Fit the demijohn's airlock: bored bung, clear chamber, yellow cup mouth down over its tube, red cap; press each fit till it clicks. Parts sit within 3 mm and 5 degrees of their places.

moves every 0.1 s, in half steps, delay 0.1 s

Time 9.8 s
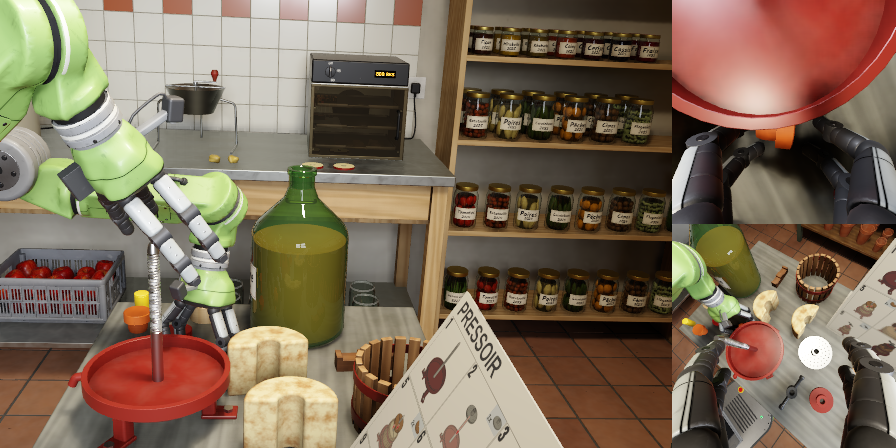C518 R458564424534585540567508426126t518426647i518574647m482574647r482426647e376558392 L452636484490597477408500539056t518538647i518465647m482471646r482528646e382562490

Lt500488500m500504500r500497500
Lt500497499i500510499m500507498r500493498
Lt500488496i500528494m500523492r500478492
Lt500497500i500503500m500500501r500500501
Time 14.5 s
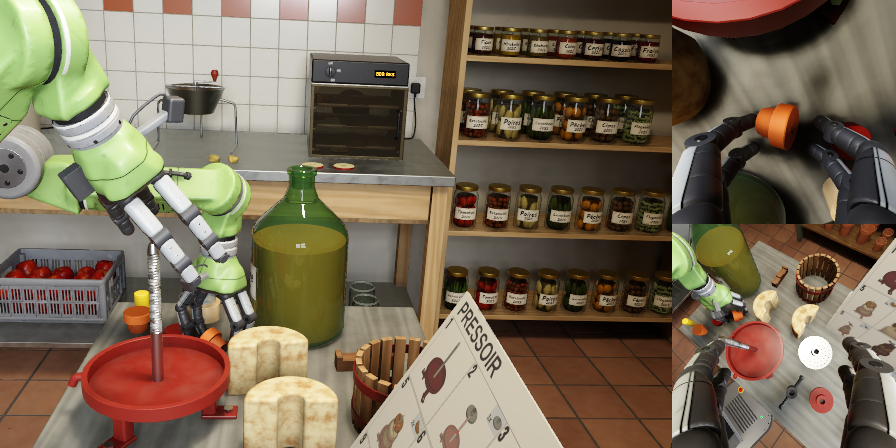C518 R458564424534585540567508426126t518426647i518574647m482574647r482426647e376558392 L457636500497600493410500543066t518542646i518460647m482461647r482538647e383561492

hold
Li500501500
hold
hold
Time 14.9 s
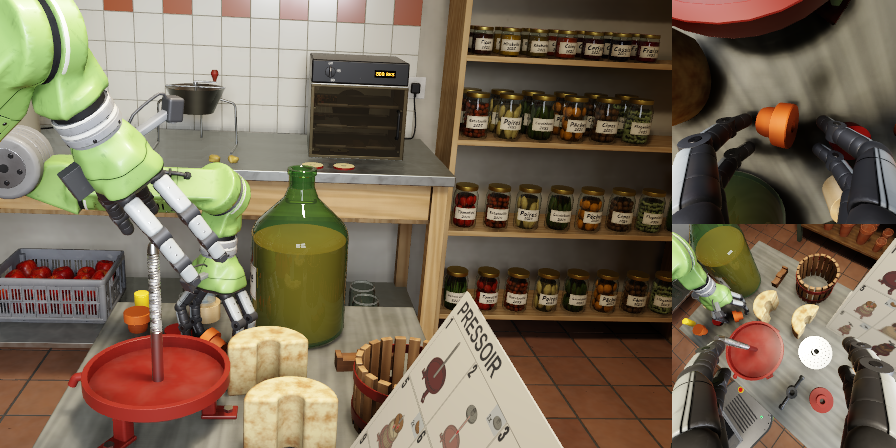C518 R458564424534585540567508426126t518426647i518574647m482574647r482426647e376558392 L457636500497600493410500543071t518543647i518456647m482458647r482543647e383561492

hold
hold
hold
hold
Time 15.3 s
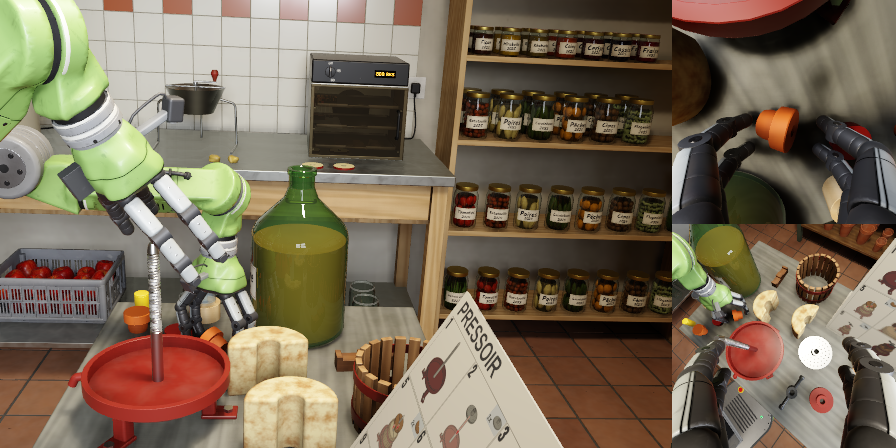C518 R458564424534585540567508426126t518426647i518574647m482574647r482426647e376558392 L457636500497600493410500543071t518543647i518457647m482458647r482543647e383561492

hold
hold
hold
hold
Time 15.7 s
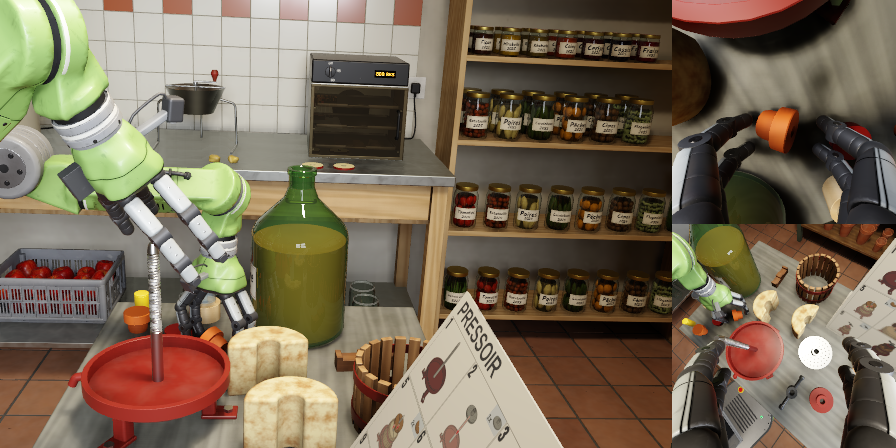C518 R458564424534585540567508426126t518426647i518574647m482574647r482426647e376558392 L457636500497600493410500543071t518543647i518457647m482458647r482543647e383561492

L497480498
L497460498
L498444499e497498501
L498434499498496499500t500498500i500502500m500501500r500498500
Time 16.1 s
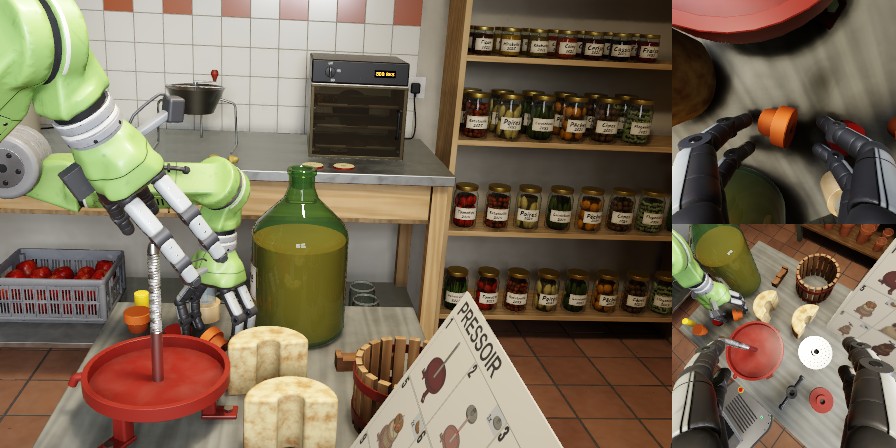C518 R458564424534585540567508426126t518426647i518574647m482574647r482426647e376558392 L457632500497600493410500543070t518543647i518457647m482458647r482543647e382561492

L494418499490490497500t500495499i500506499m500506499r500494499
L490404497484482496500t500498500i500502500m500501500r500498500
L484402496480476496500
L479408493476472494500m500498500
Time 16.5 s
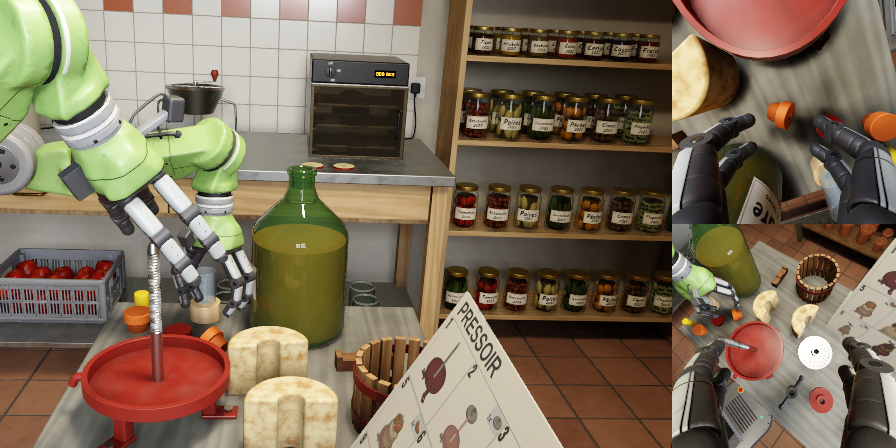C518 R458564424534585540567508426126t518426647i518574647m482574647r482426647e376558392 L456616499500599488407505536063t518540646i518461646m482461647r482539646e379560493

L473418492475472495500e471486511
L469428490474472497500e471492511
Re498498499 L465438485474470497500e462492506
L460448482474470497500
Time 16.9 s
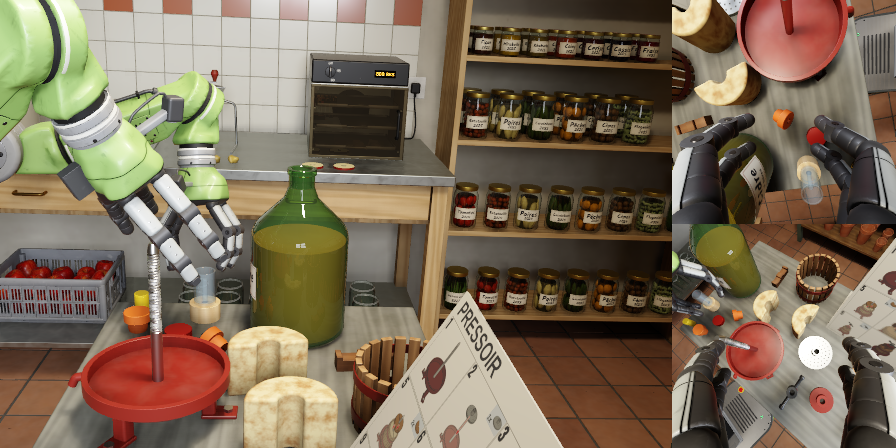C518 R458564424534585540567508426126t518426647i518574647m482574647r482426647e376558392 L451598497509596473402514515066t518541647i518459647m482459647r482541647e373557495

L454458479475470495500
L451470477475472495500
L446484477475472495500
L445498476475470495500
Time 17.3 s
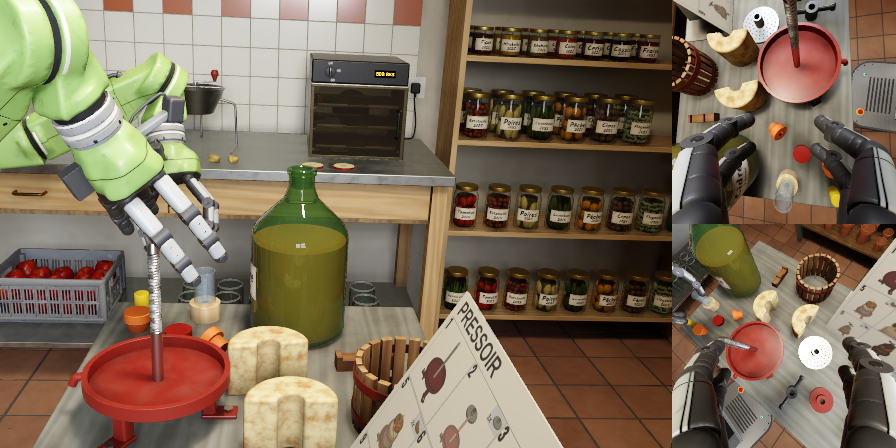C518 R458564424534585540567508426126t518426647i518574647m482574647r482426647e376558392 L443589493520589460402518492066t518541647i518459647m482459647r482541647e361557494

L448518478474470497500
L453534481473470494500
L466548488473470494500
L479554493476470494500
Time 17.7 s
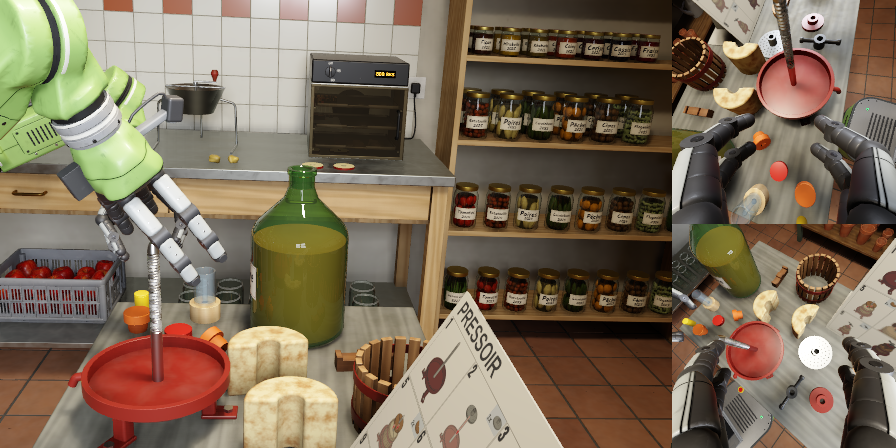C518 R458564424534585540567508426126t518426647i518574647m482574647r482426647e376558392 L433592489533580451407518467066t518541647i518459647m482459647r482541647e344563489

L496558503478472495500
L510558508478470495500
L524556514476470494500
L534552517477470492500
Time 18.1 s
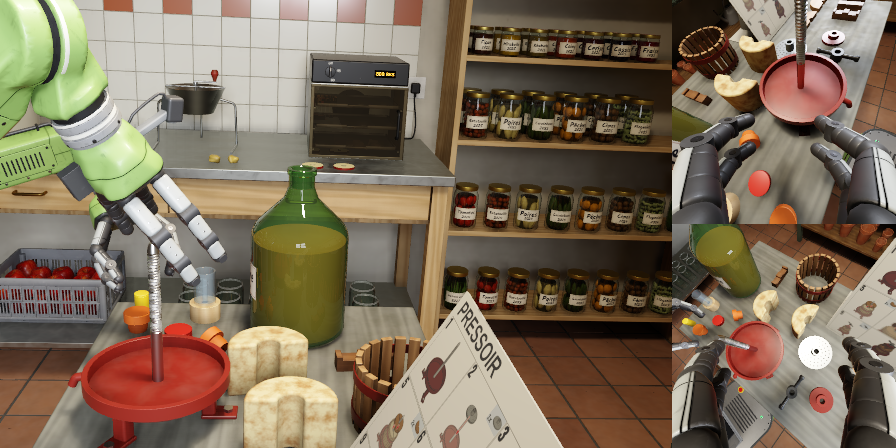C518 R458564423534585540567508426126t518426647i518574647m482574647r482426647e376558392 L432603489547570446417514446066t518541647i518459647m482459647r482541647e335568485

L548544520477470492500
L557538520479468493500
L566532521479470493500
L570528518481472494500
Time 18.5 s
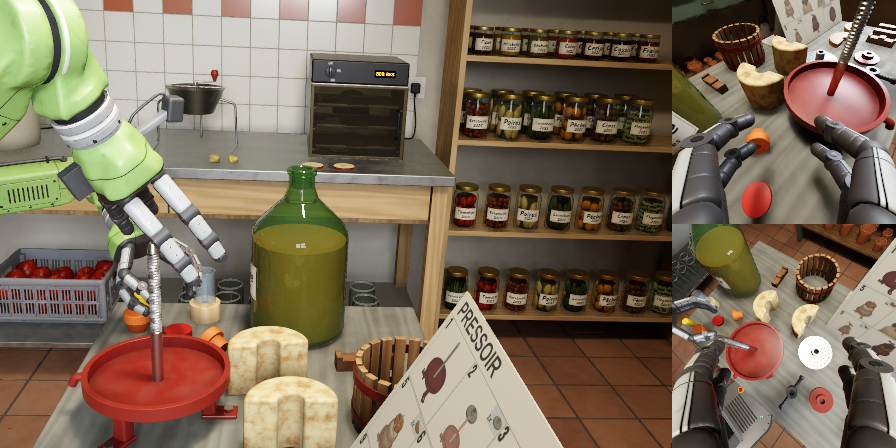C518 R458564424534585540567508426126t518426647i518574647m482574647r482426647e376558392 L442613493562558447431507428066t518541647i518459647m482459647r482541647e337571486

L560518515487478495500
L543512510493486496500
L520504504497494498500
hold
